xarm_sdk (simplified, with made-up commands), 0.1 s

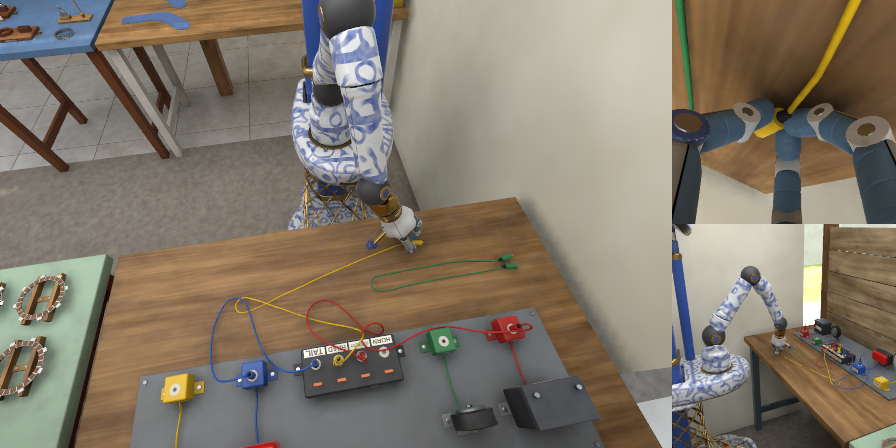R 451 192 16, 8 49 -87, -99 -1 -10, 6, tips 0 -16 146, 5 6 142, -6 7 144. Base. Camera 836 -33 764, -52 2 -85, 7 100 -2
arm.set_servo_cartesian([451.2, 191.8, 15.6, -173.2, 29.0, -86.0])
arm.set_gripper_position(35)
arm.move_thumb(0.0, -15.8, 145.6)
arm.move_index(4.8, 6.2, 142.0)
arm.move_middle(-5.8, 6.9, 144.0)
base.move(0.0, 0.0, 0.0)

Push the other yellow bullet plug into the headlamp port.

arm.set_servo_cartesian([453.0, 179.7, 54.3, -171.6, 27.8, -84.3])
arm.set_gripper_position(144)
arm.move_thumb(0.0, 11.2, 128.6)
arm.move_index(-18.2, -9.9, 121.0)
arm.move_middle(20.2, -12.1, 119.0)
base.move(-0.1, 0.1, 0.0)
